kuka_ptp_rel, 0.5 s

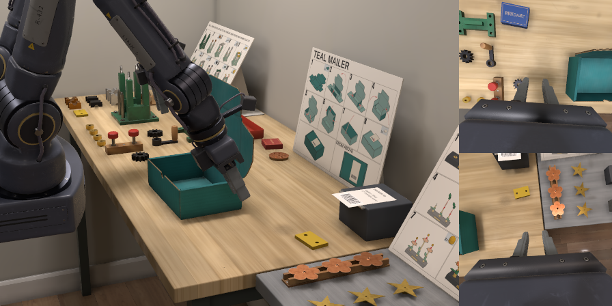R joints -14 16 -49 121 34 18 -65, 418 -378 162, 44 0 -90, 1 -100 0, 28. L joints -45 32 -59 118 19 30 -23, 434 241 161, 21 0 -98, 0 -100 0, 28. Torso joints 569. Base. Camera -2 -1476 640, 32 89 -33, 94 -34 0

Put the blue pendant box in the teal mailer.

R: PTP_REL {A1 0.40, A2 -0.09, A3 0.19, A4 -0.04, A5 0.14, A6 0.11, A7 -0.34}
L: PTP_REL {A1 -0.41, A2 0.01, A3 -0.19, A4 0.12, A5 -0.07, A6 -0.02, A7 0.25}
SET_base({forward 13.7, left 120.8, turn_left -0.10})
